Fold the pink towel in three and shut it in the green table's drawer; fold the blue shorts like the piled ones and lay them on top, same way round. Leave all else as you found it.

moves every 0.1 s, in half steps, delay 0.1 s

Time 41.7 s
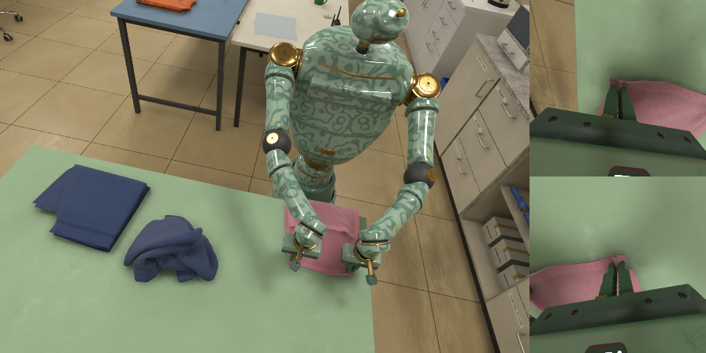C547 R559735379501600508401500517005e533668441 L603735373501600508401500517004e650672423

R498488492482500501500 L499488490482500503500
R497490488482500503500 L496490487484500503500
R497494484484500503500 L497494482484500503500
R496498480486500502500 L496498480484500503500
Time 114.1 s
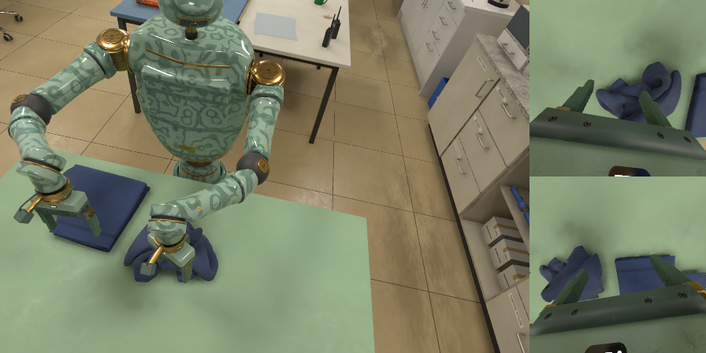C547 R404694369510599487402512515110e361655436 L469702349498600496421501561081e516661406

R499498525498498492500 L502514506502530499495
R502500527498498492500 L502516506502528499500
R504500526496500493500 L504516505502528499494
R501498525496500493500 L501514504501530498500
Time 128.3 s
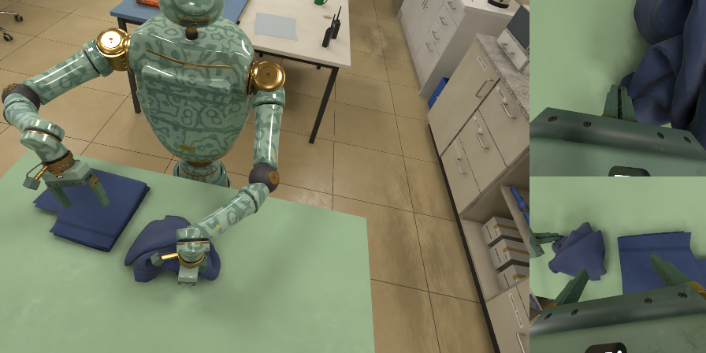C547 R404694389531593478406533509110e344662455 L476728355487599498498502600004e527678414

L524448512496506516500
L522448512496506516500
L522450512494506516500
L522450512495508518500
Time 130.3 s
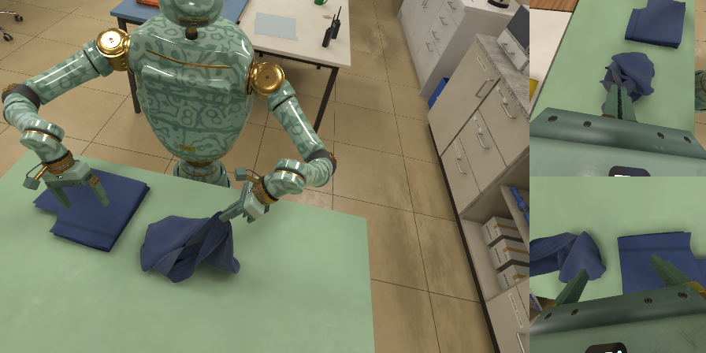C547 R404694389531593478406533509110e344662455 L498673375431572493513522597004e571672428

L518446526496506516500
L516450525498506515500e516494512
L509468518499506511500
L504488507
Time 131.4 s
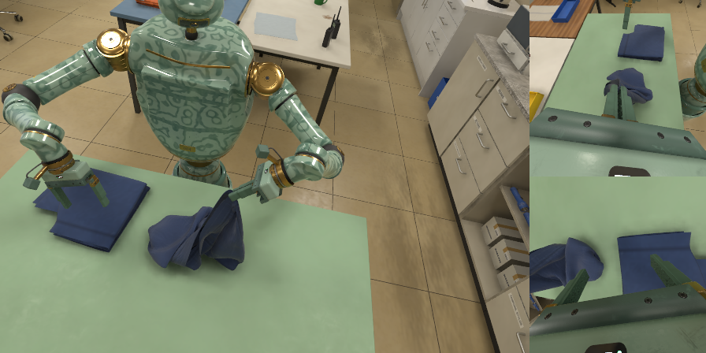C547 R404694389531593478406533509110e344662455 L502660381422562496516526595004e576669432

R501474502e497462505 L501474502e513458509
R499468502e500456506 L501466502e511452509
R499460502e502450506 L501458502e509446510
R501452502e502444506 L501450502e506442507
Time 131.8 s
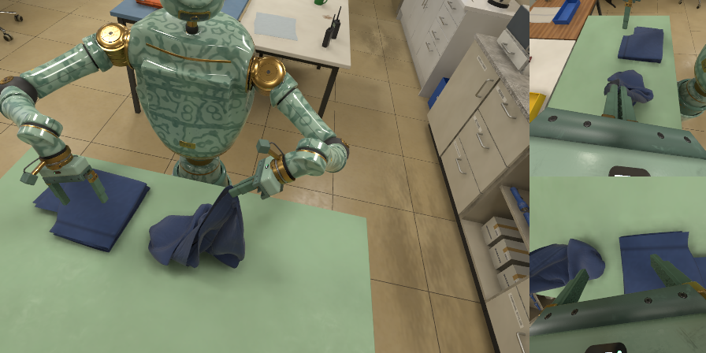C547 R404689389531593478406533510110e344655456 L502655381422562496516526595004e578661433

R501442502e501440504 L501442502e506438505
R501448502e503446503 L502448501e504446505
R501458502e504454505 L501458502e502454506
R501464502e504458505 L501464502e500458506
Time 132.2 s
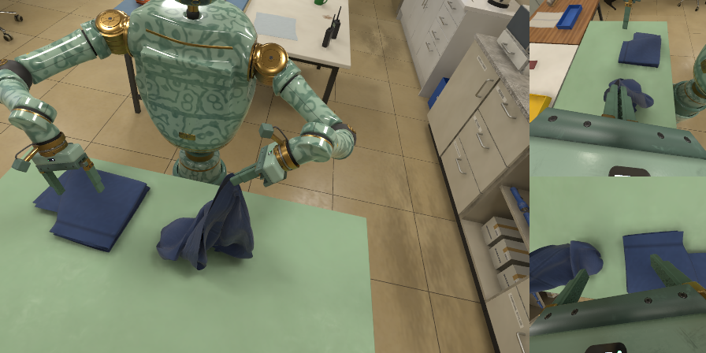C547 R404678390531593478406533510110e344643457 L502644382422562496516526595004e579648434

R500460500e504456505 L500460500498498501500e500456506
R500458500e504454505 L500456500e500454506
R501456502e504452505 L501454502e499450504
R499456502e504452505 L501454502e499450504
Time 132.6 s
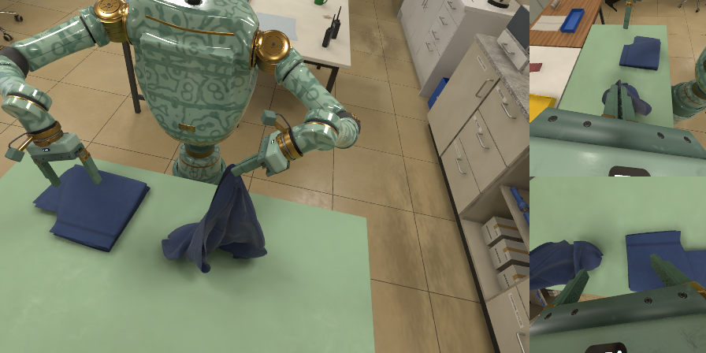C547 R405670389531593478406533509110e345633458 L502636381422562495515526595004e579639436

R498454501e504450505 L501454502e499450502
R500454500e503450503 L500454500e499450502
R501458502e503454503 L500458500e499452502
R501458502e503454503 L501458502e499454502
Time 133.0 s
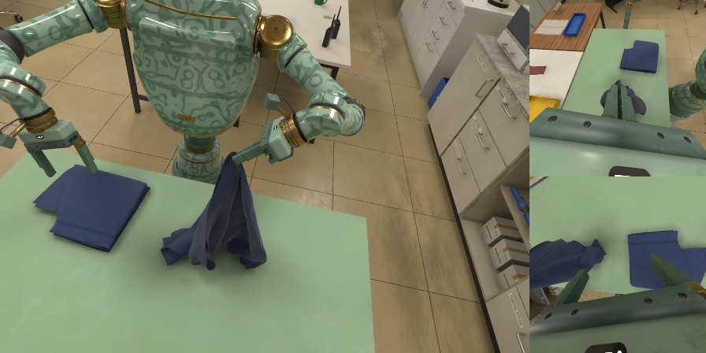C547 R404660389531593478406534509110e346622459 L502626381422562495515526595004e579628436

R500458500e503454503 L501456502e499454502
R500456500e503454503 L501454502e499452502
R501456502e503452503 L501454502e498450501
R501454502e503450503 L501454502e498450501
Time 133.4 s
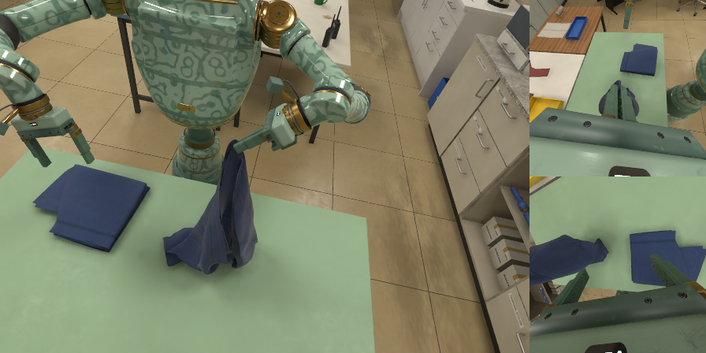C547 R404651389531593478406533509110e347612459 L502617381422562495515526595004e579618437

R500456500e502452501 L500454500e500450500
R500458500e502456501 L500456500e500454500
R499460502e501458502 L501458502500500500500e500456500
R499462502e501460502 L501462502e500458500
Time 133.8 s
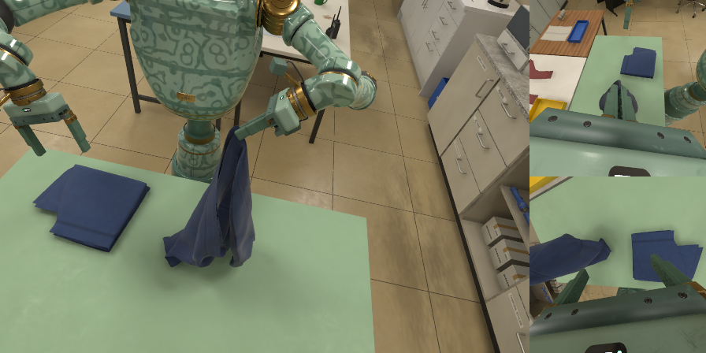C547 R405641389531593478406534510110e347602460 L502607381422562495515526595004e579608438

R499464502e502462501 L501462502e500460500
R500466500e502462501 L500466500e499462502
R500474500e502464501 L500474500e499464504
R501484502e501476502 L501482502e501476504
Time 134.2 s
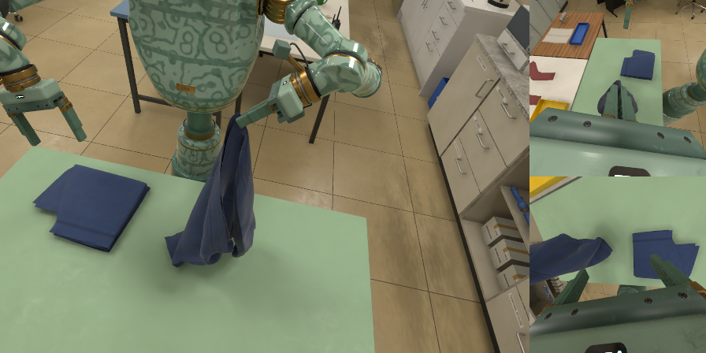C547 R404634389531593478406533509110e347593460 L502600381422563495515526595004e579599438

Re500490500 Le502488501
hold
hold
hold
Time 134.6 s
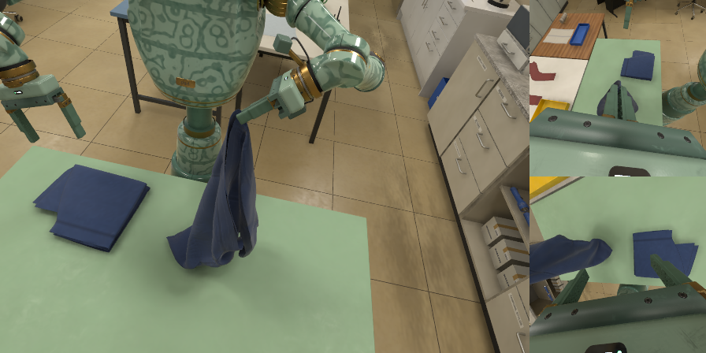C547 R405632389531593478406533509110e347590460 L502598381422563495515526595004e579596439

hold
hold
hold
hold
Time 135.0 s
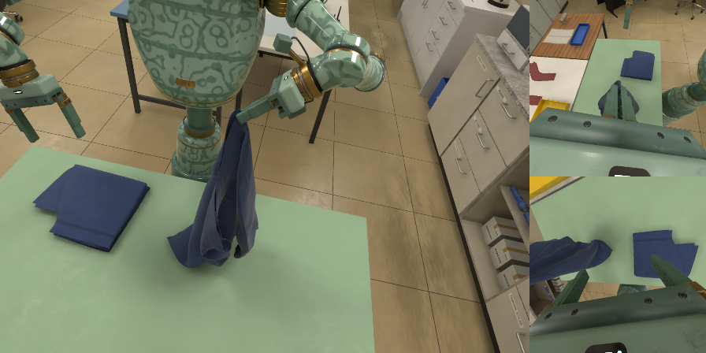C547 R404632389531593478406533509110e347590460 L502598381422563495515526595004e579596439

hold
hold
hold
hold
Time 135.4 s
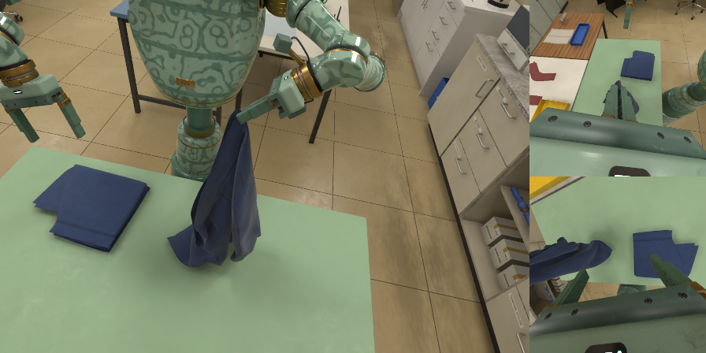C547 R404632389531593478406533509110e347590460 L502598381422563495515526595004e579596439

hold
hold
hold
hold
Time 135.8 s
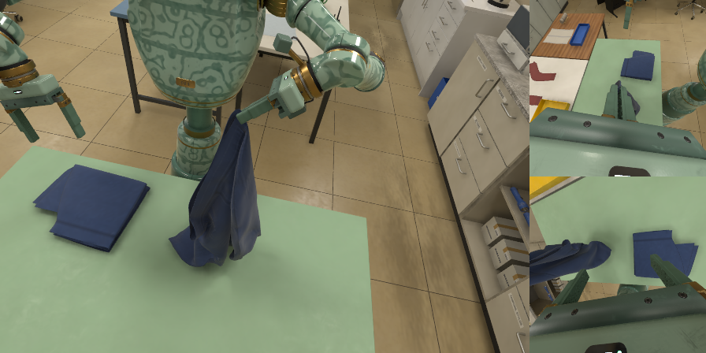C547 R404632389531593478406533509110e347590460 L502598381422563495515526595004e579596439

hold
hold
hold
hold
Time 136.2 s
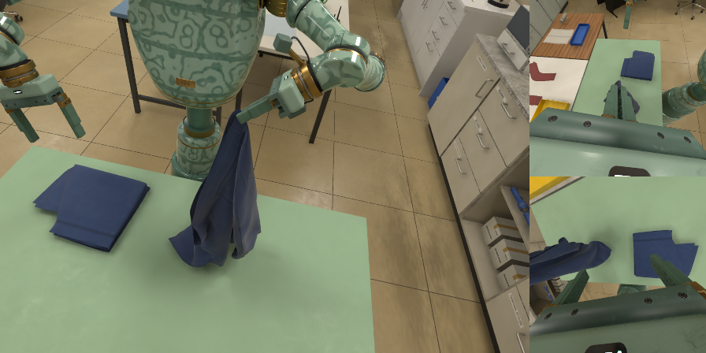C547 R404632389531593478406533509110e347590460 L502598381422563495515526595004e579596439

hold
hold
hold
hold
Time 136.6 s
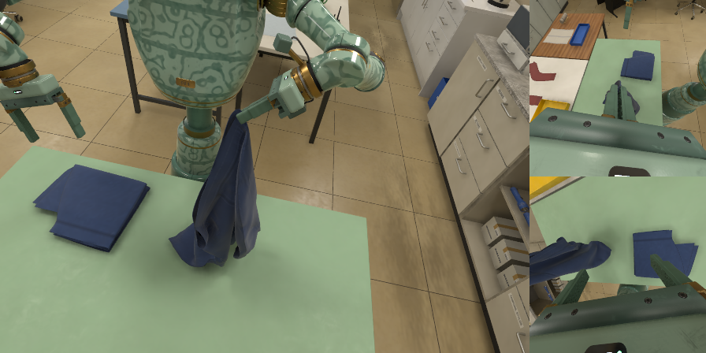C547 R404632389531593478406533509110e347590460 L502598381422563495515526595004e579596439

hold
hold
hold
hold
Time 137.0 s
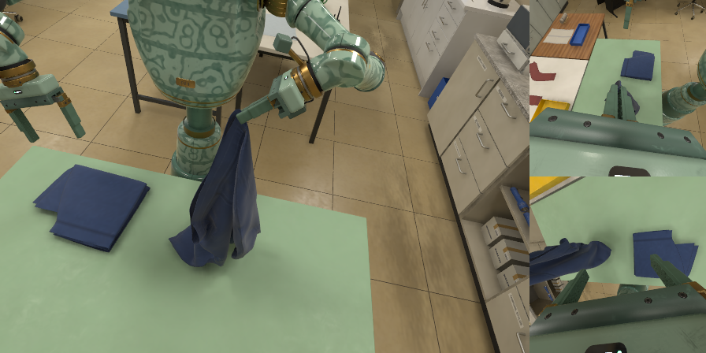C547 R404632389531593478406533509110e347590460 L502598381422563495515526595004e579596439

hold
hold
hold
hold
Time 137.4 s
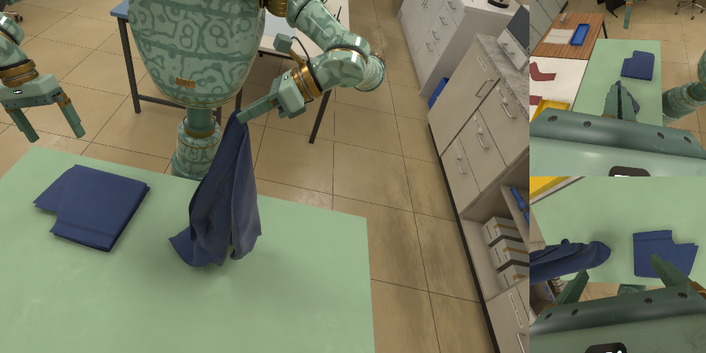C547 R404632389531593478406533509110e347590460 L502598381422563495515526595004e579596439

hold
hold
hold
hold
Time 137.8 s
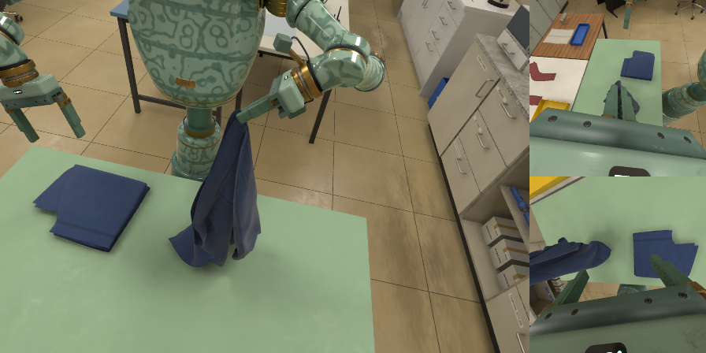C547 R404632389531593478406533509110e347590460 L502598381422563495515526595004e579596439

hold
hold
hold
hold
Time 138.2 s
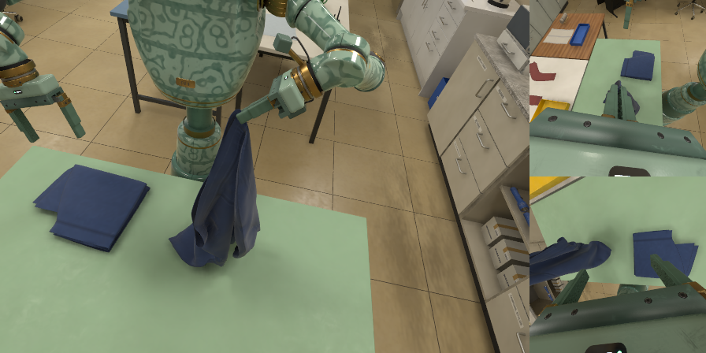C547 R404632389531593478406533509110e347590460 L502598381422563495515526595004e579596439

hold
hold
hold
hold
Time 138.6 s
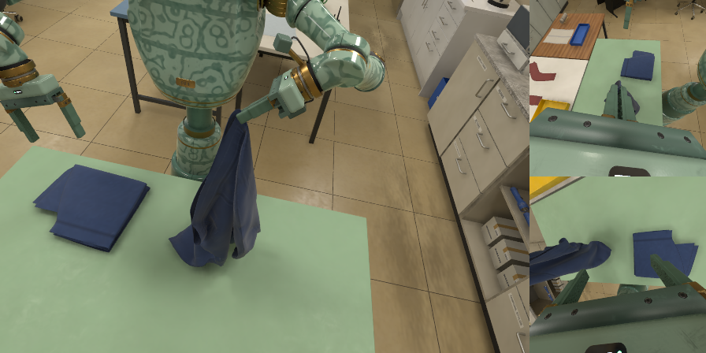C547 R404632389531593478406533509110e347590460 L502598381422563495515526595004e579596439

hold
hold
hold
hold
